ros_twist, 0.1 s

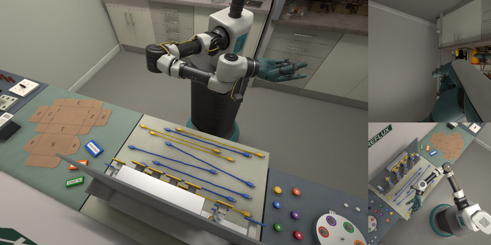R 495 -253 1341, 78 45 44, -1 70 -71, 72, tips 15 -12 123, 15 106 124, 6 44 74, -10 40 66, -21 39 60. Base. Camera 613 -786 1679, -47 32 -82, 61 79 -4

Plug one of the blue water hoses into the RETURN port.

twist: {linear: {x: -0.089, y: 0.049, z: -0.115}, angular: {x: -0.85, y: -0.59, z: 0.46}}
gripper: {position: 0.072}
thumb: {thumb_x: 0.000, thumb_y: 0.000, thumb_z: 0.000}
index: {index_x: 0.000, index_y: 0.000, index_z: 0.000}
middle: {middle_x: 0.000, middle_y: 0.000, middle_z: 0.000}
ring: {ring_x: 0.000, ring_y: 0.000, ring_z: 0.000}
little: {little_x: 0.000, little_y: 0.000, little_z: 0.000}
cmd_vel: {linear: {x: 0.000, y: 0.000}, angular: {z: 0.00}}
